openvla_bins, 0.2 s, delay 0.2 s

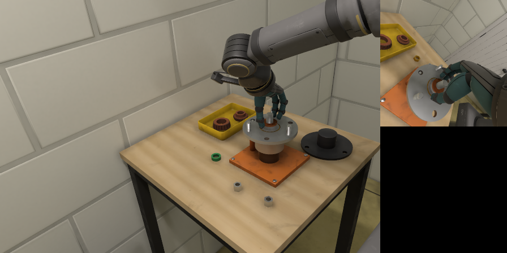R 187 -18 724, 12 85 51, 75 -41 52, 43, tips 12 11 104, 20 67 105, 5 67 105. Base. Camera 504, -12 -85 -51

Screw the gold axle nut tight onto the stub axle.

130 120 124 123 91 106 111 128 128 128 128 127 128 128 127 128 128 128 128
